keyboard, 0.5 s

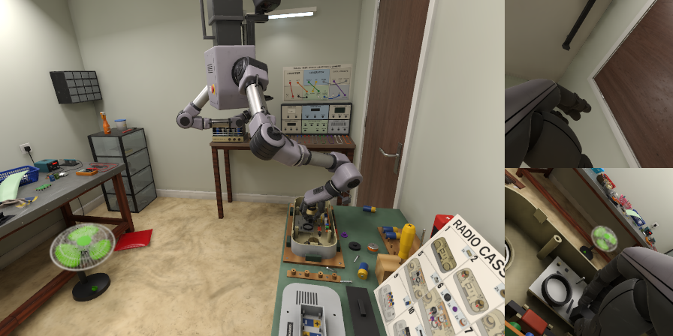R 207 539 855, -7 98 17, -98 -10 16, 11, tips 15 34 124, 22 60 125, 5 60 125, -12 43 56, -28 40 51. L 101 209 1612, 97 16 18, -15 98 -10, 96, tips 15 12 123, 26 -105 124, 5 -106 125, -16 -106 122, -40 -102 103. Base. Camera 590, -1 35 94, 100 4 0

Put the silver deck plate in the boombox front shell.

R> z11 thumb -1 -11 1 index 0 9 1 middle 0 9 1
